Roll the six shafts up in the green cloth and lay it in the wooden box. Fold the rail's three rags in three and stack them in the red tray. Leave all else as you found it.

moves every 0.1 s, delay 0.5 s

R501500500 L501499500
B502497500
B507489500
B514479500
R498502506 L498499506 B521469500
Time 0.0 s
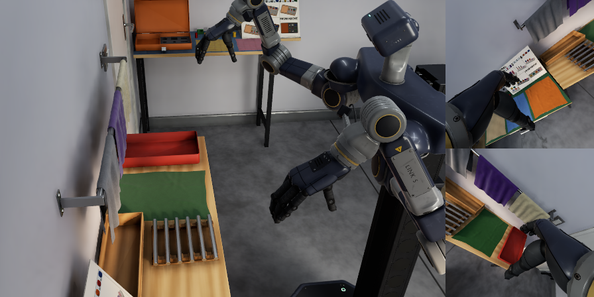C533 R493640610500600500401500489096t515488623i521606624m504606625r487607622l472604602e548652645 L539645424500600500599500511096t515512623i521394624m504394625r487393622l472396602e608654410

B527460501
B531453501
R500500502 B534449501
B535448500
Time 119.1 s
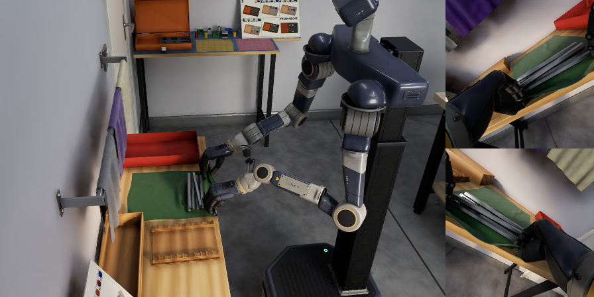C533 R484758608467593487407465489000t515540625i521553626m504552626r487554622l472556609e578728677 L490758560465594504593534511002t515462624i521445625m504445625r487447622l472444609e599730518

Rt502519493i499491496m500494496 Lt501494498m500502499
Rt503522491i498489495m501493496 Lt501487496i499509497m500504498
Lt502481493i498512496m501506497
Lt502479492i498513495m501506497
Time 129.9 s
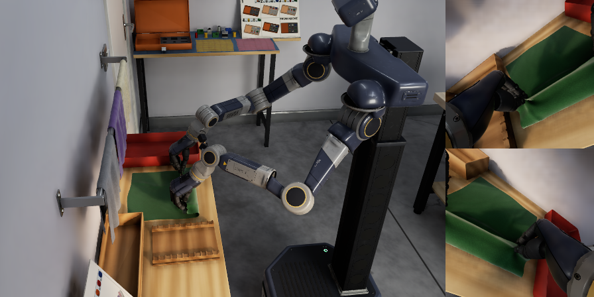C533 R459751605505600492401504488000t514543625i520551626m505551627r487547622l473549609e536708671 L464751557502600509599497511000t514457624i525453625m505450626r487453622l472451609e556710512

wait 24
R502499501 L502499500 B501500500
R504499501 L505499500 B503500500
R507500501 L507500501 B505500500
R508500501 L508500501e502500497 B508500500
R510500501 L510500500 B510500500
R512500501 L512500500 B512500500
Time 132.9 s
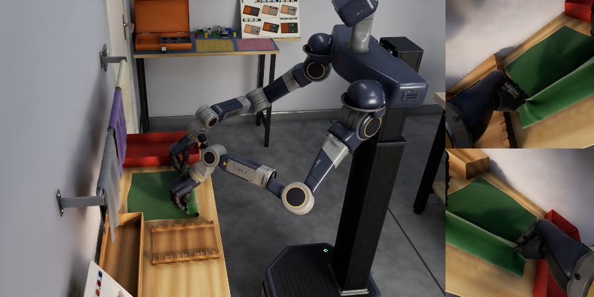C533 R459751605505600492401504488000t514543625i520551626m505551627r487547622l473549609e536708671 L464750557502600509599497511000t514457624i525453625m505450626r487453622l472451609e556710512

R514500501 L515500502500500499500 B513500500
R515499502e506503506 L515499502 B514500500
R516499502 L516500502 B515500500
R516499502 L516499501 B516500500
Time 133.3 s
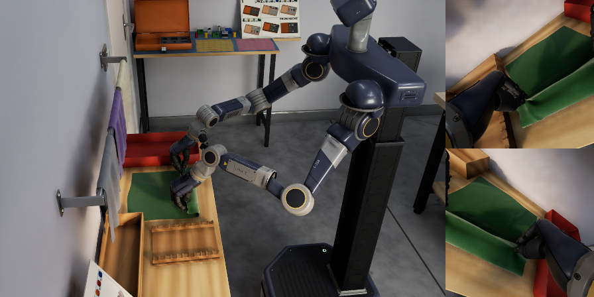C533 R459750605505600491401504488000t514543625i520551626m505551627r487547622l473549609e535710671 L465750557502600509599497511000t514457624i525453625m505450626r487453622l472451609e554711510

R516500501 L516499501 B515500500
R515500502 L515500501 B514500500
R514499502 L514499501 B513500500
R513499501 L513499501 B512500500
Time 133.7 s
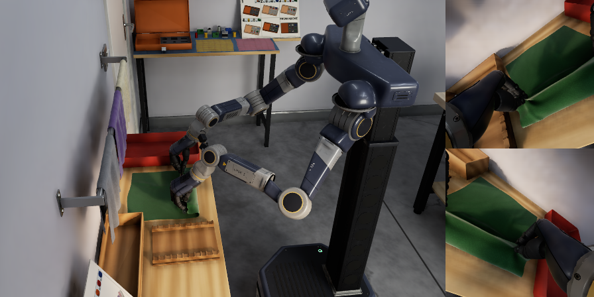C533 R459751605504600492401503488000t514543625i520551626m505551627r487547622l473549609e533712673 L465751557502600509599497512000t514457624i525453625m505450626r487453622l472451609e553714509

R511500501 L511500501 B511500500
R509499501 L509500501e504501498 B509500500
R507499501 L507499501e502500497 B506500500
L505499501 B503500500
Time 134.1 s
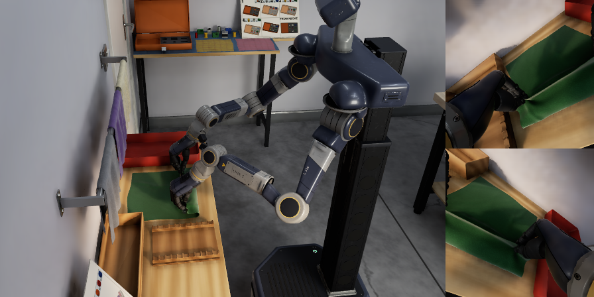C533 R459751605505600491401504489000t514543625i520551626m505551627r487547622l473549609e532715674 L465751557502600509599497511000t514457624i525453625m505450626r487453622l472451609e551716508

R503499500
hold
hold
hold
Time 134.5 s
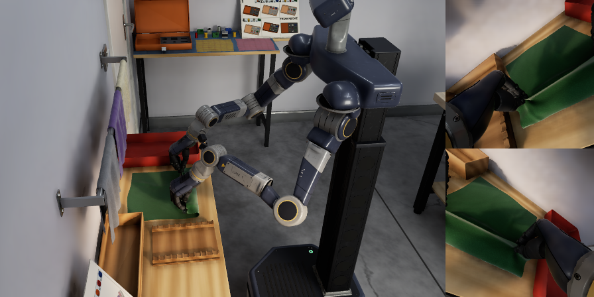C533 R459751605505600491401504488000t514543625i520551626m505551627r487547622l473549609e530717674 L464751557502600509599496511000t514457624i525453625m505450626r487453622l472451609e550718507

hold
R498500500500500499500 L498500500500500499500
R495501500500500497500 L495501499500500497500
R490502499501500495500 L490502498500500495500
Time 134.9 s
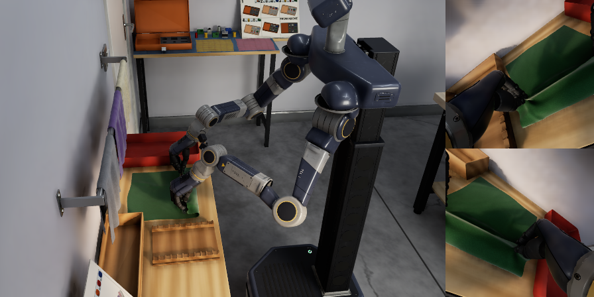C533 R459751605505600492401504488000t514543625i520551626m505551627r487547622l473549609e530717674 L465751557502600509599496511000t514457624i525453625m505450626r487453622l472451609e550718507

R487503499501500493500 L487503498501500493500
R487504499501500493500 L487504498501500493500
R488503499501500493500 L488503499501500493500
R491503499500500494500 L491503499501500494500
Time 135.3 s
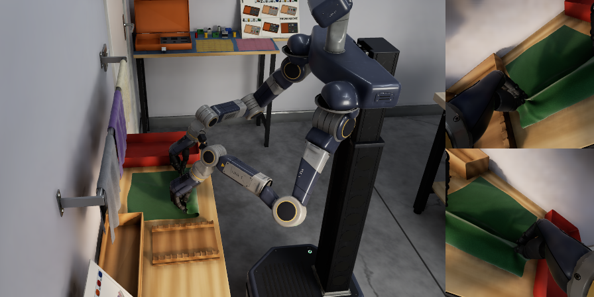C533 R458751605506599492401505488000t514543625i520551626m505551627r487547622l473549609e528716674 L464751557504600509599495511000t514457624i525453625m505450626r487453622l472451609e548717507

R493504500500500495500 L493504499500500494500
R494505500501500495500 L494506499500500494500
R494506500501500494500 L494506499501500495500
R495506499500500495500 L495506500501500495500
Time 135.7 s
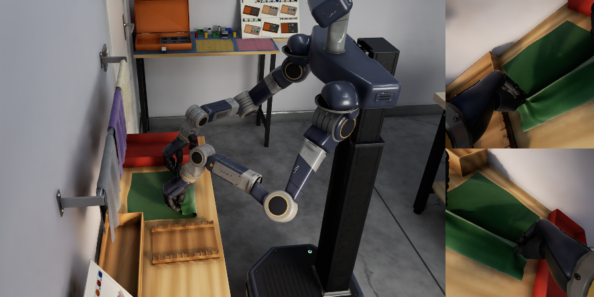C533 R453753605516598493402515488000t513543625i520551626m505551627r487547622l473549609e520711670 L459753556514598510598485511000t514457624i525453625m505450626r487453622l472451609e540712508

R496506500500501496500 L496505500500500496500
R497504500500500497500 L498503500500500497500
R499502500500500498500 L499502499
L500501500500500499500
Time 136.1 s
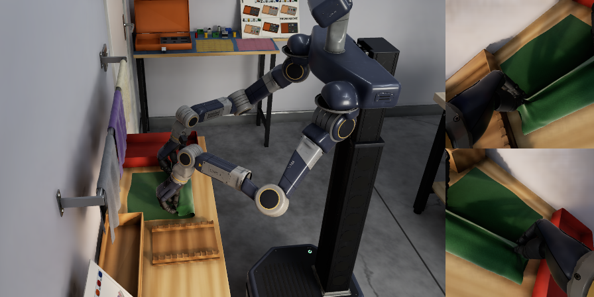C533 R450755604525597495404524489000t514543625i520551626m505551627r487547622l473549609e516708667 L455755556524596511596475511000t514457624i525453625m505450626r487453622l472451609e534709510

hold
hold
hold
hold
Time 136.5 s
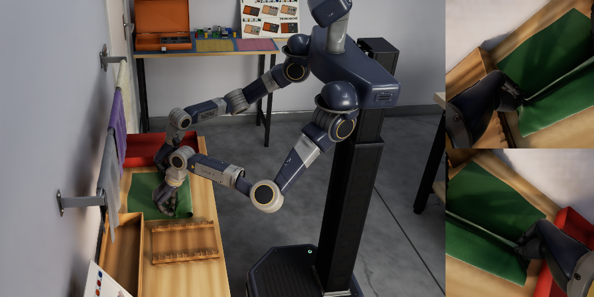C533 R448757604531595494405530489000t513543625i520551626m506551627r487547622l473549609e514707665 L454757555529595512595469511000t514457624i525453625m505450626r487453622l472451609e532707512

hold
hold
hold
hold
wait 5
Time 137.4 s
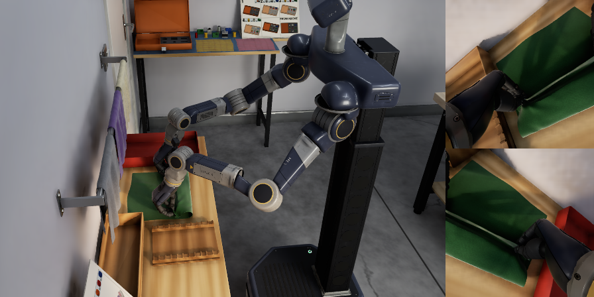C533 R448757604531595494405531489000t513543625i520551626m506551627r487547622l473549609e514707665 L454757555530595512594469511000t514457624i525453625m505450626r487453622l472451609e531707512

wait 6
R500500500t505527488i500485494m499489494 Lt504475488i495512494m500509495r500499500
Rt504516493i501492497m499495496r500504500l499505500 L500499499t503486494i496506497m499503497r500495500l499495500
R499499500t502500498i501504499m499505497r500510501l499509500 L499499499t502502499i499493501m499494499r500491500l499489501
R498498500t502490499i500511500m500509498r500513500l499516501 L498499500t504511501i501489500m500491499r500488500l500488500
R499495500500500501500t502489500m500511499l500510500 L499496500500500502500t504512501i499489500m501492499r501492500
R499492500500500503500t501490501i500509500m500507501r500506499 L500491500500500504500t502511501i499491500r500494500l501495499
R500487501499500505500t500496501i500503500m500503501l501501499 L500487500500500505500t500504500i500496500
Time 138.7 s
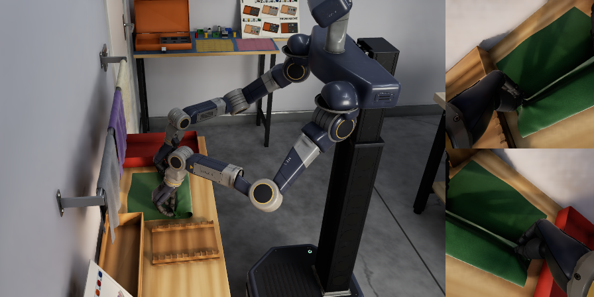C533 R448757604531595494405531489000t513543625i520551626m504551627r487547622l473549609e514707665 L454757555530595512594469511000t511457624i521451625m504449626r487453622l472451609e531707512

R501484500498500506500r500501500 L500485500501500506500t499500500i500499500r500498500e502498494
R500486500498500505500t500501500i500499500m500499500 L500486500501500505500t500499500i500501500
R500490500499500504500 L500489500500500504500t500499500
hold
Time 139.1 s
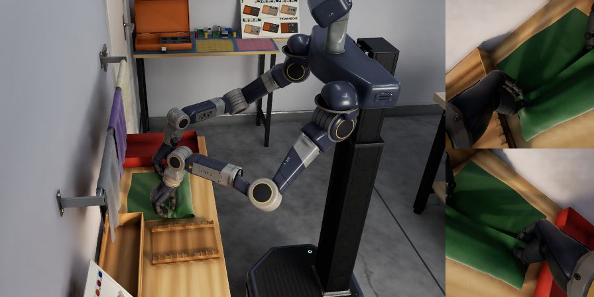C533 R447756604530595494405530489012t515534624i521560625m504561625r487560622l472563610e514706665 L452756555528595512595471511012t515466624i521440625m504439625r488441622l472438609e532707512

R501498500 L501498500
hold
hold
R503499499499500502500t500493500i500507500m500507500r500507500l500507500e501500503 L503499501501500502500t500508500i500492500m500493500r500492500l500492500
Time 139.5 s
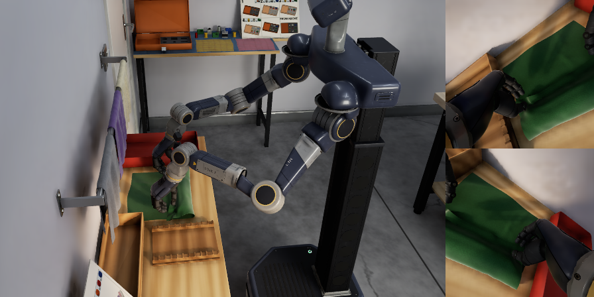C533 R446750604523597492403522489015t515532625i521562625m504562626r487562621l473564609e515707667 L452750555521597513597478511015t515468624i521438625m504438625r488438622l472436609e533707509

R505498499498500504500t500485500i500515500m500516500r500513500l500512501 L505498502501500504500t500516500i500484500m500484500r500488500l499484501
R509497498498500507500t500478500i500520500m500521500r500519500l498522500 L508498504501500507500t500523500i500480500m500479500r500483500l498478501
R512496497497500509500t500474500i500525500m500524500r500524500l499524498 L511496505502500510500t500526500i500475500m500476500r500479501l500480499
R514496496495500511500t500479500i500521500m500518500r501518501l500520496 L513496506502500511500t500520500i500480500m500482500r500483501l502485497
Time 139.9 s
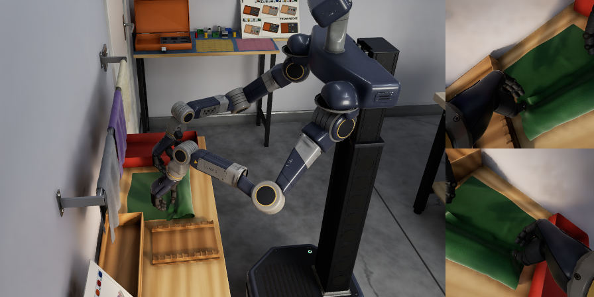C533 R446750604522597492403521489014t515532625i521562625m504561625r487562621l473564609e515707667 L452750555520597512597479511015t515468624i521439625m504438625r488438622l472436609e533707509

R515496495495500512500t500487499m500513499r500514500 L514495507502500513500m500488500r500485499l502490496
R516496495495500512500 L515496508503500514500r500490499
R516496495495500512500m500503500r500504499 L514496508503500513500r500494499
R514496496495500512500e527516502 L513496507502500512500e526515504
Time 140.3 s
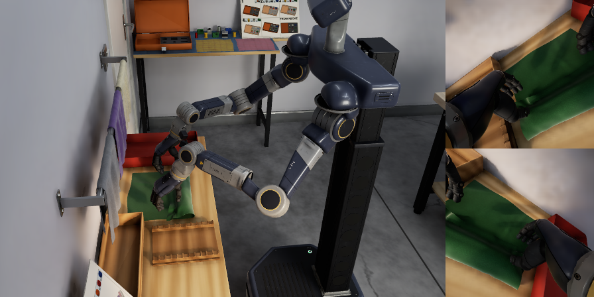C533 R449749603512599488401511488059t515510625i521584626m504584626r487583622l471587609e520711671 L454749557510598514599489510061t515491625i521416626m504416626r488419623l471412610e539711508

R512496496496500510500 L511496506502500510500l499498499
R509497497497500507500 L508497505502500507500
R506498498498500505500 L506499503501500505500
L503500501
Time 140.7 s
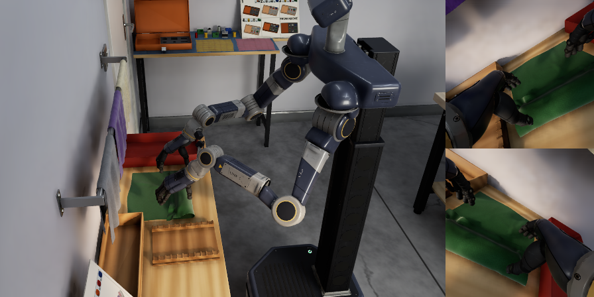C533 R455747601494598480401492488085t515497624i521597626m504597625r487597622l472597606e533720673 L459747560490598518599508511084t515503625i521404626m504404626r488403622l473404607e552720509

R502500500
L501499500
hold
hold
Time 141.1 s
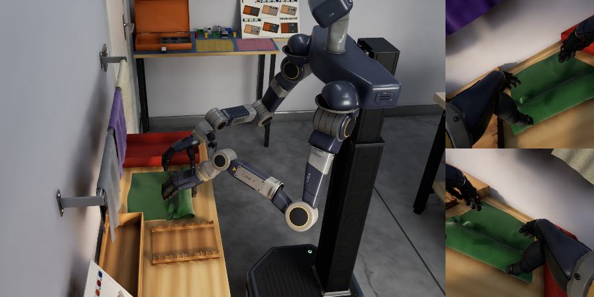C533 R458746599483595475403479489085t515497624i521597626m504597625r488597621l472597606e542724673 L462746562478596520597520511084t515503625i521404626m504404626r488403622l473405607e561725511

R501502500 L501503500
R501507500500500499500 L501507500501500499500
R501512500500500498500 L502512500501500498500
R502516500500500497500 L502516500500500497500
R502518500500500497500 L502518500500500497500
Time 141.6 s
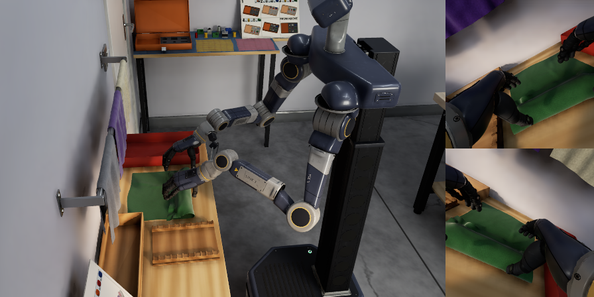C533 R458746599482595475403479489085t515497624i521597626m504597625r488597621l472597606e543725672 L462746562478595520597520511084t515503625i521404626m504404626r488403622l473405607e561725511

R501517500500500497500 L501517500500500497500
R501514501501500497500 L501514500
R502509500 L501509500500500499500
R502504500 L502505500
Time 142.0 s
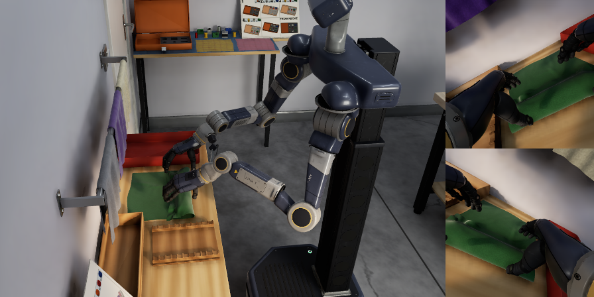C533 R458750599484596475402481489085t515497624i521597626m504597625r488597621l472597606e544725672 L462750562480596521598518511084t515503625i521404626m504404626r488403622l473405607e562726512

R501501500
hold
Lt500501500
Rt500505500i500498500m500497500r500496500l500497501 Lt500498500i500503500m500503500r500503500l500504502
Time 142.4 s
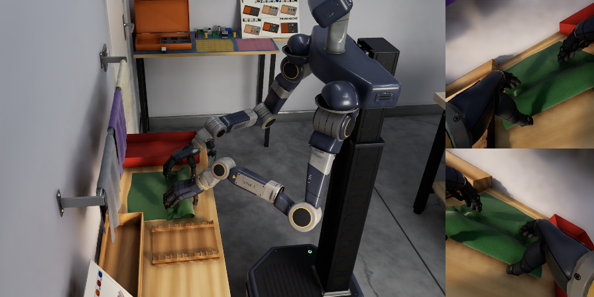C533 R459757599489596476402486489085t515497624i521597626m504597625r488597621l472597606e544726671 L463757563483596520598515511084t515503625i521404626m504404626r488403622l473405607e563727513

Rt500506500i500496500m500495500r500495500l501496502 Lt500496500i500504500m500505500r500504500l500506502
R501500500500500499500t500507500i500496500r500495500l500495502 L501500500500500499500i500504500r500505500
Rt500506500i500496500m500495500r500495500l500495501 L500500500t500496500i500504500m500505500r500505500l500506501e495496496
R500500500500500499500t500506500i500496500m500495500r500495500l500497501 L500501500500500499500t500496500i500504500m500505500r500505500l500506500
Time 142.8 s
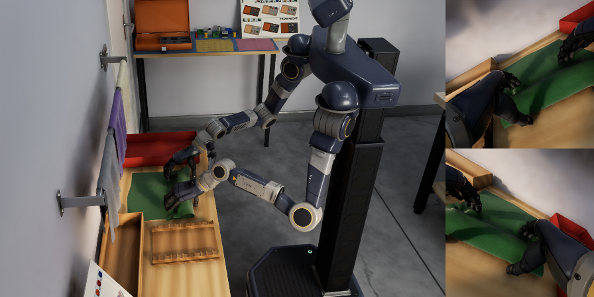C533 R459758599489597476402486488085t515497624i521597626m504597625r488597621l472597606e544726671 L463757562484597521598514511084t515502625i521404626m504404626r488403622l473405607e563727513

R501501500500500498500t500506500i500496500m500495500r500495500l500494501 L500501500501500499500t500496500i500504500m500505500r500505500
R501501500500500498500t500506500i500496500m500495500r500495500l500494500 L501501500501500498500t500496500i500504500m500505500r500505500l500504500
R500500500500500498500t500506500i500496500m500495500r500495500 L500501500500500498500t500495500i500504500m500505500r500505500l500505500
R500500501t500505500i500496500m500495500r500495500l500496500 Lt500495500i500504500m500505500r500505500l500505500
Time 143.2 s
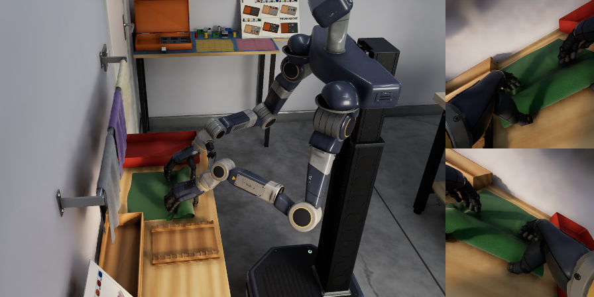C533 R459758599490597476402487489073t515504624i521592626m504592625r488591621l472590609e544726671 L463758563485597521599513511076t515499625i521409626m504409626r488408622l473412609e562726513

R500500500500500499500t500505500i500496500m500495500r500495500l500495500 L500501500500500499500t500495500i500504500m500505500r500505500l500504500
R501500500t500505500i500496500m500495500r500495500l500495500 Lt500495500i500504500m500505500r500505500l500505500
Ri500496500m500495500r500495500l500496500 Lt500494500i500505500m500505500r500505500l500505500
Ri500495500m500495500r500495500l500495500 Lt499494500i500505500m500505500r500505500l500505500
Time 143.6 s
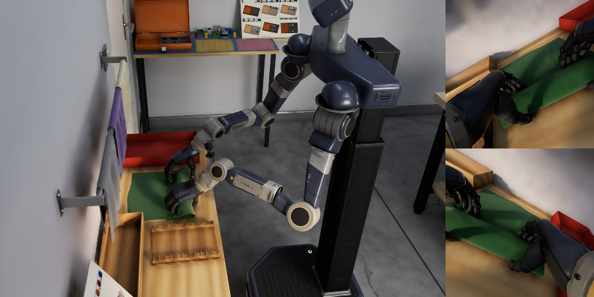C533 R459758599493597476401490488062t515509624i521587626m504585625r488585621l473583609e542725671 L463758563488597521599510511067t515496624i521414626m504416626r488415622l473419609e560725512

Rt499505500i500495500m500494500r500495500l500495500 Lt499494500i500505500m500506500r500505500l500505500
Ri500495500r500495500l500495500 Lt499494500i500505500r500505500l500505500
Rt499501500i500495500m500494499r500495500l500495500 Lt499499500i500505500m500506499r500505500l500505500
Rt500501500i500494500m500494499r500495500l500495500 Li500506500m500507499r500506500l500505500
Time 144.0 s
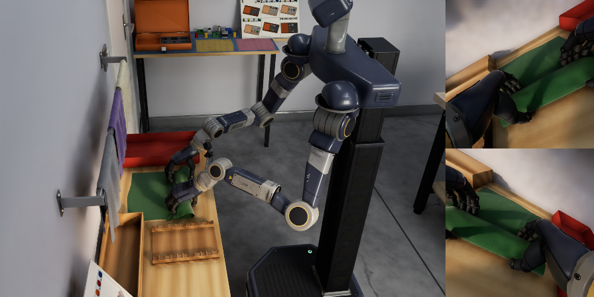C533 R459758599494597476401491488055t516512624i521582626m504582626r488578621l472577609e542725671 L463758563489597521599508511057t516493624i521419626m504422626r488421622l473426609e560725511

Ri500494500m500494499r500495500l500495500 Li500506500r500506500l500505500
Ri500494500m500494500r500495500l500495500 Li500506500m500506500r500506500l500505500
Ri500493500r500495500l500495500 Lt500497500i500506500m500506500r500506499l500505500
Rt500503500i500492499m500494499r500495500l500495500 Lt500497500i500507499m500506499r500507499l500505500
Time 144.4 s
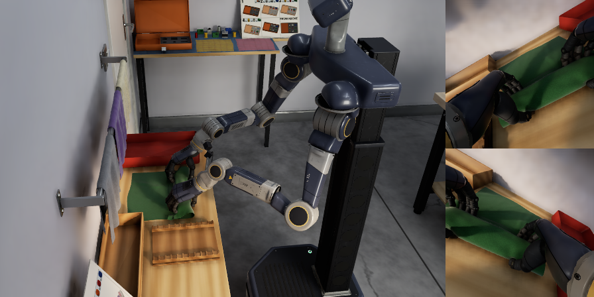C533 R459758599494597476401491488052t515511624i521577626m504579626r488573622l472571609e542725671 L463758563489597521599509511053t515492624i521425626m504425626r488425622l472432609e560725511

Rt500503500i500491499m500493499r500494500l500495500 Li500508499m500507499r500507499l500505500
Ri500497499r500494500l500495500 Li500508499m500507499l500505500
Rt500504500r500494499l500495500 Lt499496500i500504499r500503500l500505500
R501501500t500504500i500497499m500499499 Lt499494500m500502499r500501499l500501500
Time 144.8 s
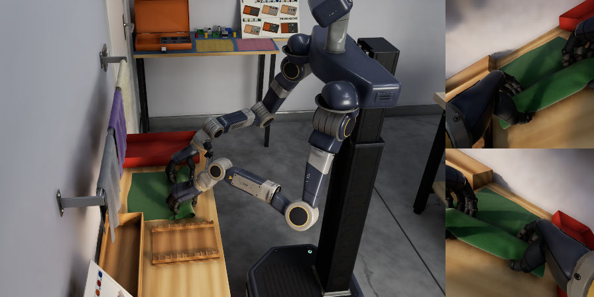C533 R459758599494597476401491488051t515508624i521573626m504576626r488568622l472564609e542725671 L463758562489597521599509511051t515496624i521431626m504429626r488430622l472439609e560725511

Rt500512500i500493499m500497499r500502499l501508500 Lt500485500i500507498m500504498r500503499l500493500
Rt501521499i500489498m500495499 Lt500478499i500511497m500506497
R500500500500500499500t501526498i499487497m500493498r500503500e493497503 L501501500500500499500t501473498i500513496m500508497
R500500500501500497500i499486496m500492498r501500500l500502500 L500500501500500497500
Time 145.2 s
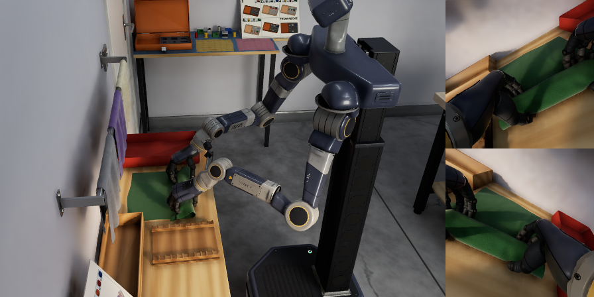C533 R459758599494597476401491488051t515505624i521570626m504573626r487562622l472558609e542725671 L463758562489597521599509511051t516499624i521434626m504432626r487433622l472445609e560725511

R499500500501500494500t501525497i499485497r500499500l500499500 L499500500501499494500l501500500
R498501500501501491500m500491498r500498500 L498502500501499491500t500475498i499512497m500509498l501502500
R497503500502501487500t501519498m500492499r500497500l500497500 L498503499501500487500t500479499i499508499l500503500
R497502500502500484500t501510499i500492499m500493500r500498500l500495500 L498502500501500484500t500488499i499505500m500509499l500505500
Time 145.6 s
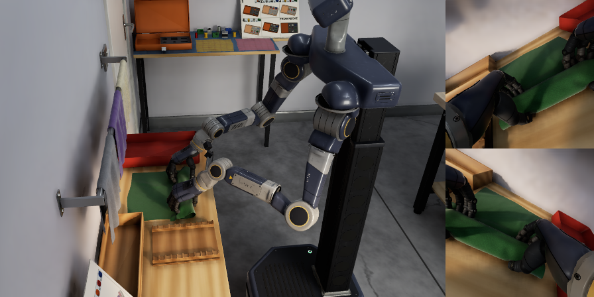C533 R459758599494597476401491488049t515507624i521570626m504573625r487564622l473565609e541724672 L463758562489597521599509511049t516497624i521434626m504432625r487433622l472438609e560725511

R496501500502500483500t500503500i500497500 L496501500502500482500t500495500i500502501m500508500l500505500
R496499500502500482500t500505499i500497500m500494499r500499500l500496500 L496499500502500482500t500493499i500503500m500508499l500505500
R497498499502500481500t500507499i500496500m500494499l500497500 L496497500502500481500t500492499i500504500m500508499l500504500
R496497499502500481500 L496496500502499481500t500491499l500504500
